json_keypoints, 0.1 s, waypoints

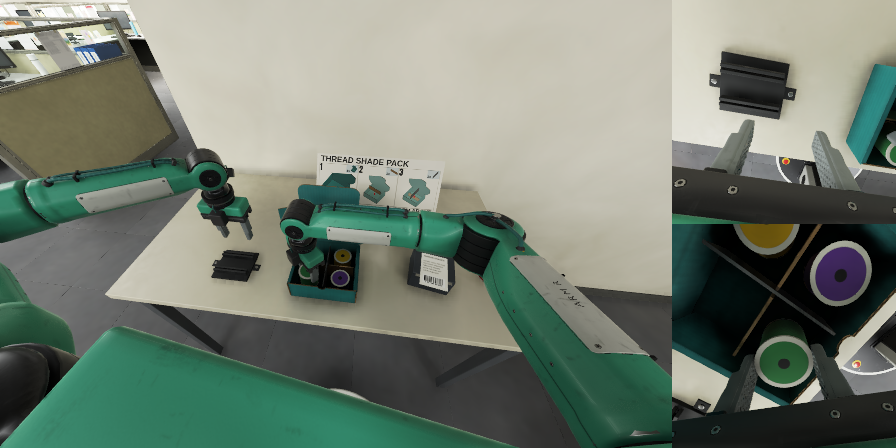R 455 185 87, 0 0 -100, -62 -79 0, 54. L 470 393 173, 0 0 -100, 12 -99 0, 59. Base. Head 14 46. Camera 133 23 649, 67 17 -72, 24 -97 0
{"right": {"points": [455.0, 185.3, 207.3, 477.9, 214.2, 87.2, 431.9, 155.8, 87.4]}, "left": {"points": [470.7, 392.7, 293.0, 475.2, 353.4, 173.0, 465.6, 432.3, 173.1]}, "base": [0.0, 0.0, 0.000], "head": [0.244, 0.805]}

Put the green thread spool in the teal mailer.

{"right": {"points": [455.4, 185.3, 183.3, 474.8, 210.4, 63.1, 435.0, 159.7, 63.4]}, "left": {"points": [470.5, 392.1, 293.3, 475.0, 352.8, 173.3, 465.5, 431.7, 173.4]}, "base": [-0.1, 0.1, 0.000], "head": [0.247, 0.805]}
